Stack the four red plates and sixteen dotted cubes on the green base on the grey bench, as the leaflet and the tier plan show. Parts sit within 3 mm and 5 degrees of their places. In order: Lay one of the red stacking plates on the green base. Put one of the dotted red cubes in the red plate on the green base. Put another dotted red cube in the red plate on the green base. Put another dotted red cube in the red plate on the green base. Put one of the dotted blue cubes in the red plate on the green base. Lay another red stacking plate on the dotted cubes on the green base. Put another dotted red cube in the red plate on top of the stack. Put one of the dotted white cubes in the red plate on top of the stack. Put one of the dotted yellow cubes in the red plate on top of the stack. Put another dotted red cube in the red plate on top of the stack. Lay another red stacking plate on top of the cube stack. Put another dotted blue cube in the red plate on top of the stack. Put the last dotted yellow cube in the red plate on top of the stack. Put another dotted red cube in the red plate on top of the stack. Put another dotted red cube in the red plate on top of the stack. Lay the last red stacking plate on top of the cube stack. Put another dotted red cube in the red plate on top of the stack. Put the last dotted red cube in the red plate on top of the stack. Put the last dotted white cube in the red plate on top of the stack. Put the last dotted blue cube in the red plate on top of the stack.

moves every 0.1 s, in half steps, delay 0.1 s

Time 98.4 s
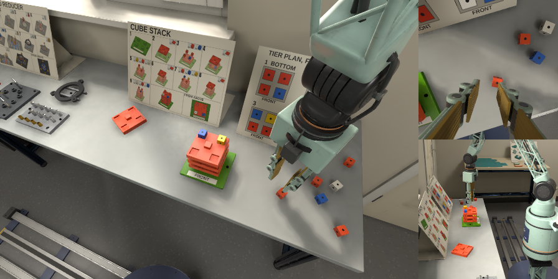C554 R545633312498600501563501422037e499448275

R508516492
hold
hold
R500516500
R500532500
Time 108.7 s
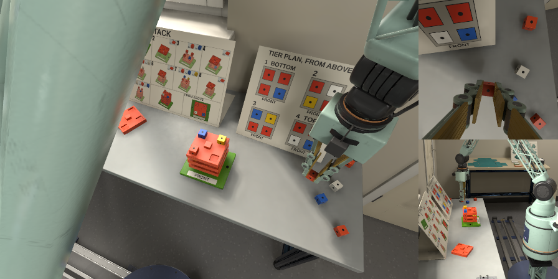C554 R563632320502600500576499435021e503451278

R400472512499486504500
R398472510499488506500
R398474512499488506500
R400474512499486506500
R400476510499486506500
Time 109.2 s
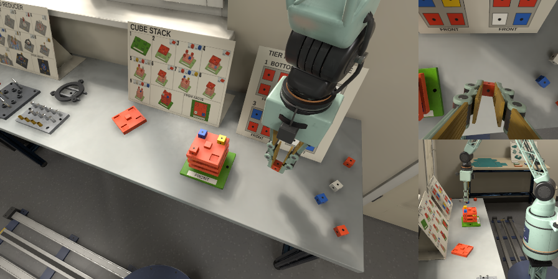C554 R536624324502600500584498445021e484441277

R400474510499486506500
R400474512501486504500
R400476512499486504500
R406482511499488506500
R416488510499490506500
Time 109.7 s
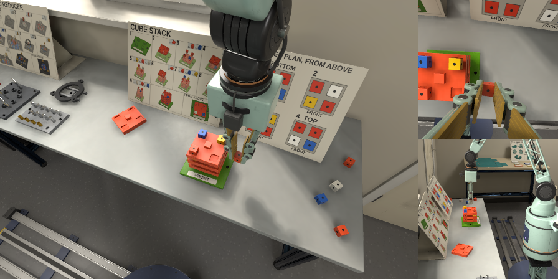C554 R508617327503600500590497457021e465435274

R440500507501492506500
R464510504501494506500
R484510501
hold
hold
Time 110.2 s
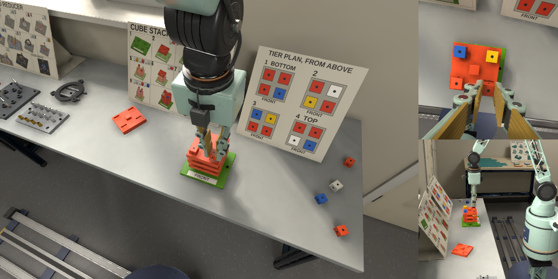C554 R496617329501600500592499462021e462434274

hold
R502508500
R502514500
R500516500
R500512500
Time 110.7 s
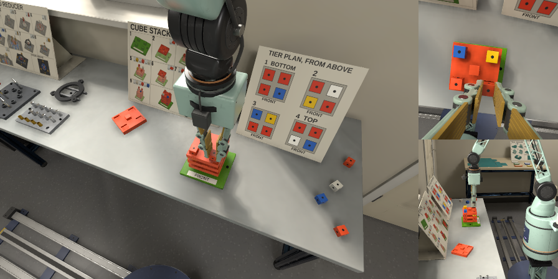C554 R497619329500600500592500462021e464435276

R500510500
R500506500
hold
hold
R500500500500500500512
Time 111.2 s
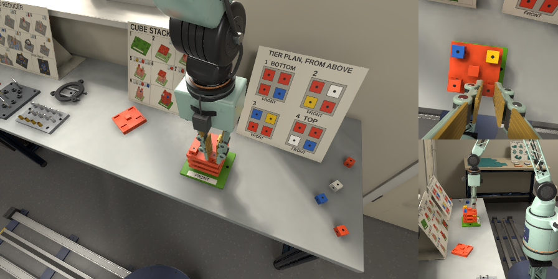C554 R497621329500600500592500462021e464435277

hold
hold
hold
hold
hold
R500486500
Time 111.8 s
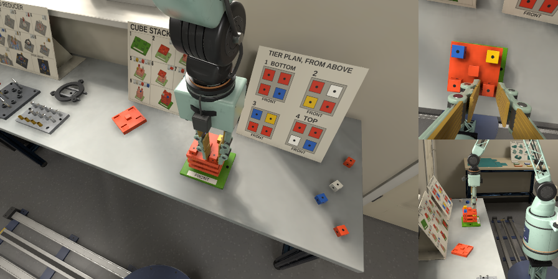C554 R497621329500600500592500462034e464435277

R498460502
R484438512500502500500
R459434528500506500500
R434454543498510500503
R418486557498512500500
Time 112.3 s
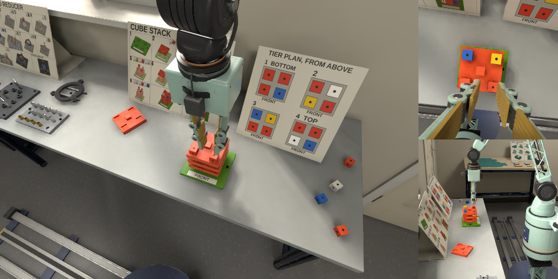C554 R491608333501600501591499459034e454431269

R411516563498514502500
R409528561501514504500
R411532561503512503500
R411532561503512505500
R409532561503514505500
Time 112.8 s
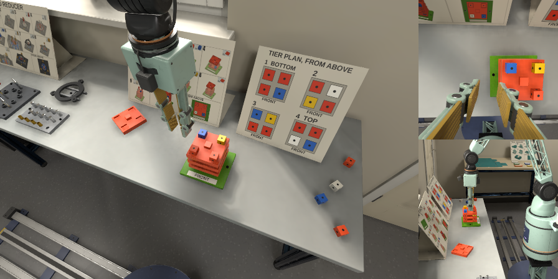C554 R468613350503600499585497448037e445435283

R409532561503514505500
R409532563503514505500
R411532561503514505500
R411532561503512505500
R411534561503512505500
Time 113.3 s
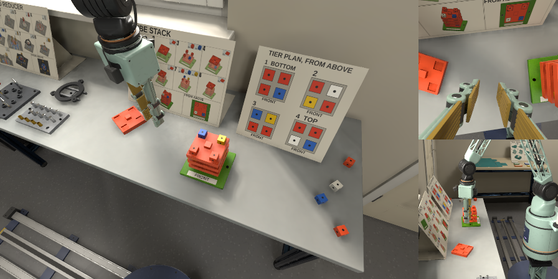C554 R444621367502600499577498436037e435442300

R409534561503514503500
R409534561503514503500
R413534558503512505500
R419534553503512505500
R435534541503510503500
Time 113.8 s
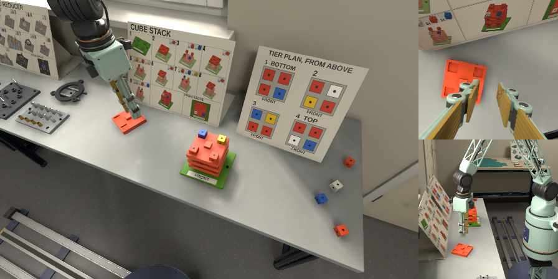C554 R420630383502600498569497427037e422452315

R457530528505506503500
R477522515
R491510504
hold
hold
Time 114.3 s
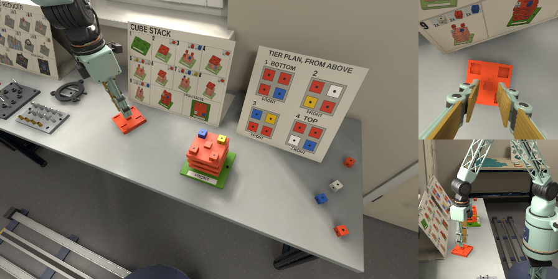C554 R412635389501600500565499424037e419455320

R500502500500500502500
hold
hold
R500512500
R500526502
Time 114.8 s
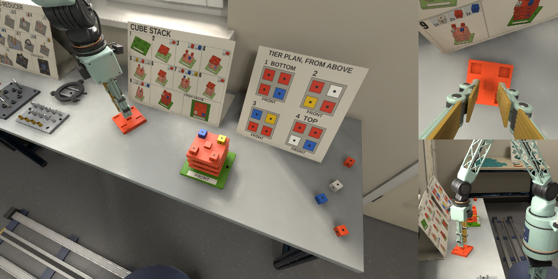C554 R412635389500600500566500424037e419455320

R500532502
R500526500
R500516500
R500510500500500500476
R500504500
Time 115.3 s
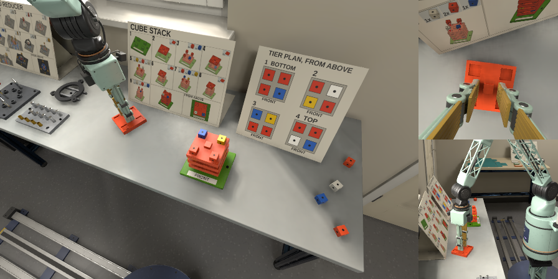C554 R412642389500600500565500424037e419459325

R500504500
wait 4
R500500500500500500492
hold
hold
R503476497
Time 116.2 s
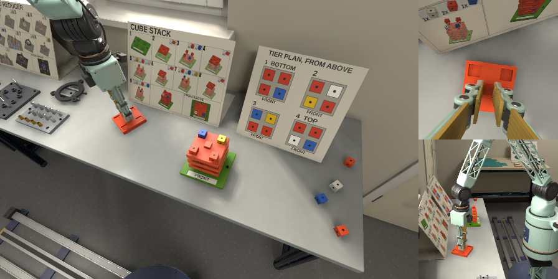C554 R412643389500600500565500424019e419459325

R509450494
R527432484500496500500
R547432473500492500500
R567440459498490500500
R578452452498488498500
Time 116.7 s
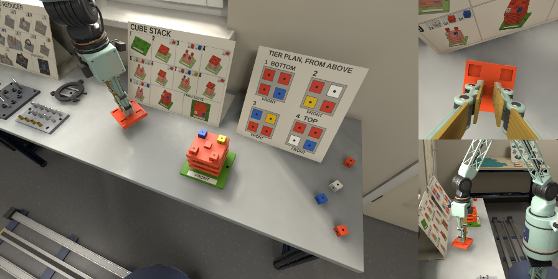C554 R420628384500600501569501427019e425448310

R581466451498486498500
R583472451497486497500
R585476450497486497500
R585476448495486497500
R585476448497486497500
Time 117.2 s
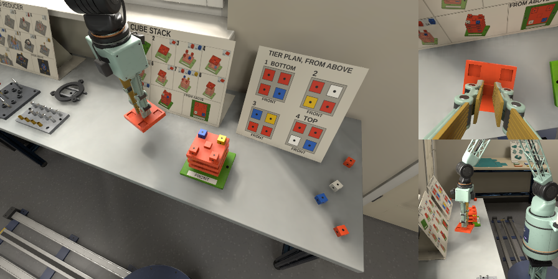C554 R442619370499600501578502437019e438440296

R585476448497486497500
R587474448497486497500
R587474448497486495500
R585476448497486495500
R585476448497486495500
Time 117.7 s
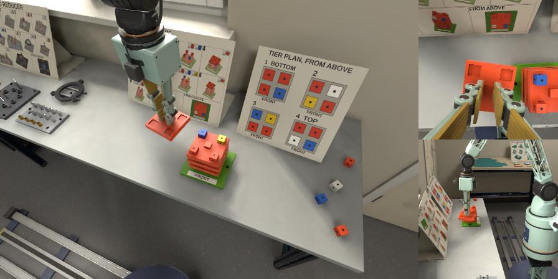C554 R466612355498600502585502448019e448435282

R587478448497486497500
R585482448497486497500
R580492454495486495500
R569504458495488495500
R545518474
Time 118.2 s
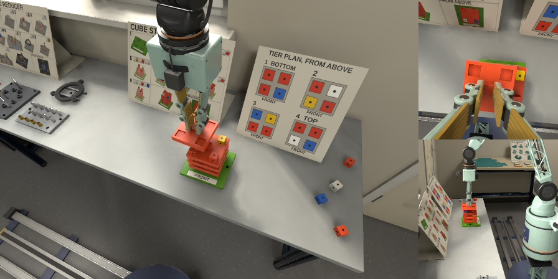C554 R488607342498600501592502460019e456432273

R522524487497498495500
R506518499
R502506500
R500500500
hold
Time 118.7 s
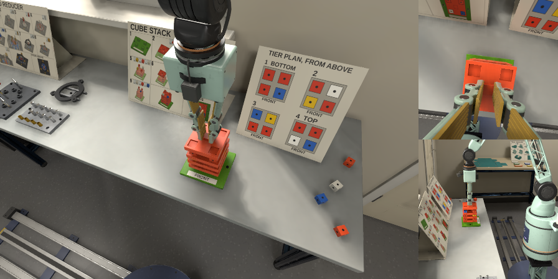C554 R492611339500600499592499462019e458433275

R500502500
R500506500
R500512500
R500514500
R500512500
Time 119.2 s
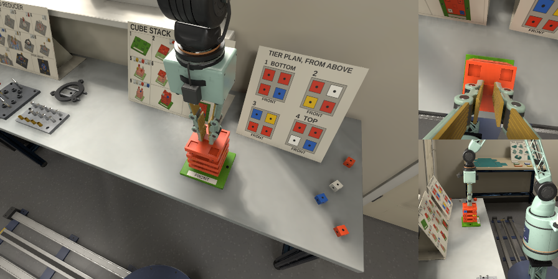C554 R492613339500600499592500462019e459434277

R500506500502498500500
R500504500
hold
hold
R500502500500500500515
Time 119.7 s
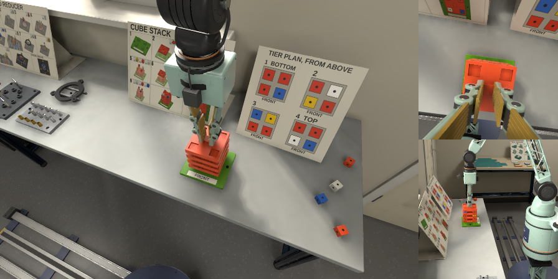C554 R492614339500600500593500463019e459435278

hold
hold
R500500500
R500494500
R502474500
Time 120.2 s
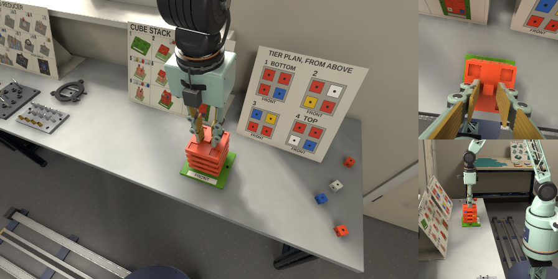C554 R492614339500600500593500463034e459434277

R509454494
R538464475500494500500
R573490457498486500500
R591516447498482502500
R590526445500482500500
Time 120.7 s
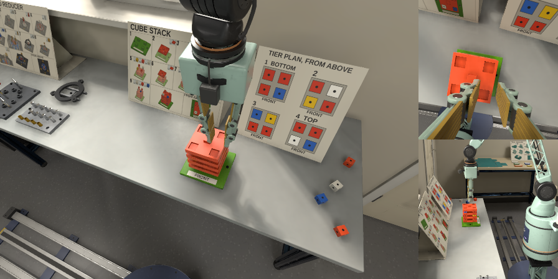C554 R505609331499600501596501471034e463433270

R590530445499482496500
R590528445497484497500
R592528443497484497500
R592530443497482495500
R590530443497482495500
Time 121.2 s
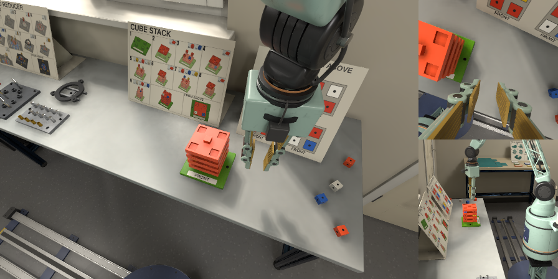C554 R530617315498600501599502487034e480437268

R590532445497482495500
R590530445497482495500
R590530445497482495500
R592530443497484495500
R590530443499484494500
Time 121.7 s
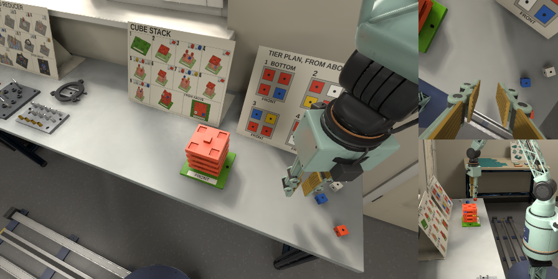C554 R554625300498600501600502504034e498443264

R590530443499482494500
R590530445497482495500
R585530448497484495500
R574530453497486495500
R550530468497490495500
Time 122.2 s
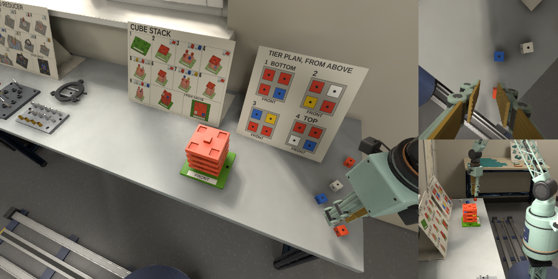C554 R577632286498600501598502520034e516452258

R527528484
R509516494
hold
R500500500
R500500500500498498500
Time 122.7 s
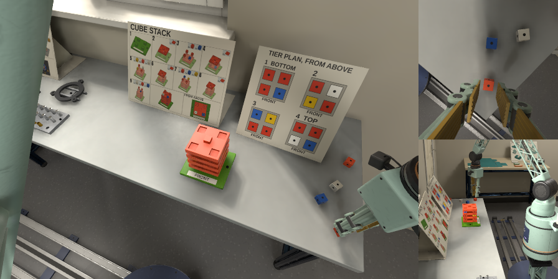C554 R580636284500600500598500522034e519454258

hold
R500500500500500500500
R500504500
R500516500
R500528500500502500500
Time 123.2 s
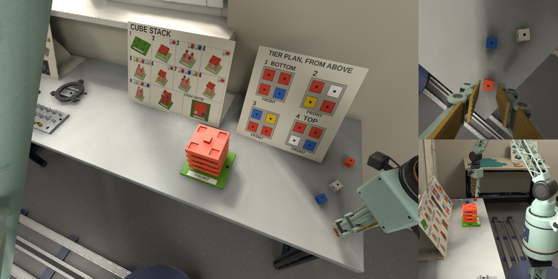C554 R580638284500600500598500522034e520455259

R500536500
R500532500
R500522500
R500512500500500500479
hold
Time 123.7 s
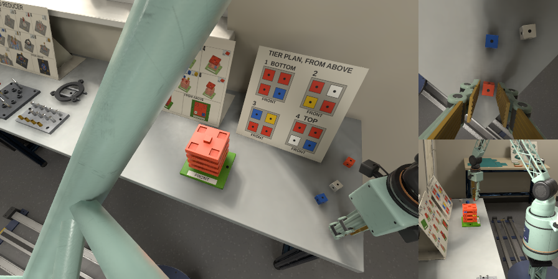C554 R580645284500600500598500521034e525459261

R500502500
hold
hold
hold
hold
R497476503
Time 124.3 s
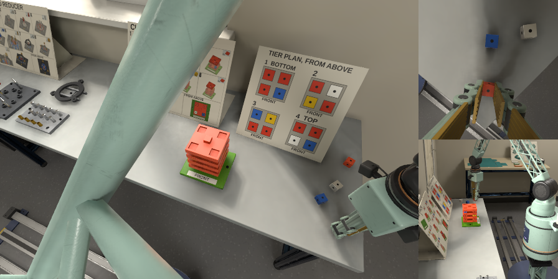C554 R580645284500600500598500521021e525459261

R489448506500502500500
R468428521500506500500
R449430536500510500500
R431442548498512500500
R420456557500514502500
